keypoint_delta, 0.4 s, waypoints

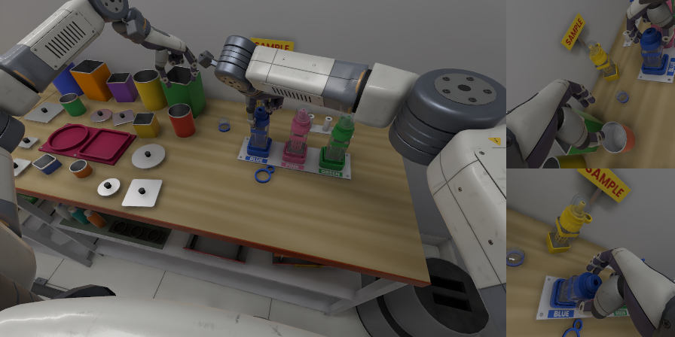R 20 402 500, 1 100 0, 56 0 83, 57, tips 15 11 124, 24 83 125, 6 83 125, -10 40 66, -22 39 59. L -203 343 588, 0 100 1, -80 0 -59, 54, tips 15 -12 124, 24 -81 126, 6 -82 125, -10 -40 66, -22 -39 59. Base. Camera 536, 0 79 62, 100 0 0

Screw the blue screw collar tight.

R500500499563500484436501514t500500500i500501500m500500500r500500500l500500500 L500501500496499497503499502t500500500i500499500m500500500r500500499l500500500 B500500500
